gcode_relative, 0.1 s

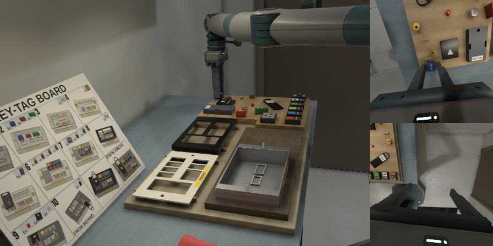R 477 -332 216, 0 0 -100, 0 -100 0, 128. L 752 -66 60, 0 0 -100, -9 100 0, 38. Base. Camera 210 1177 469, 46 -81 -36, -88 -46 -7

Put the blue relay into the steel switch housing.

T2 G91 G1 X-0.1 Y0.3 Z-0.2 A0.0 B0.0 C0.0 S9.1
